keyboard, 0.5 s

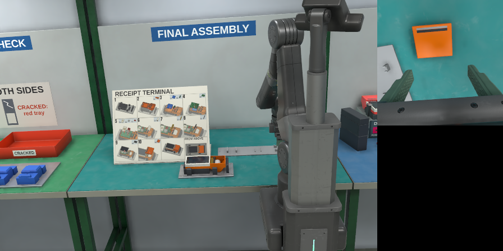R 343 762 1642, -1 100 0, -14 0 -99, 90. Base. Camera 840, -3 36 93, 100 7 0

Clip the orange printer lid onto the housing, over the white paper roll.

> d41 f35 w3 e1
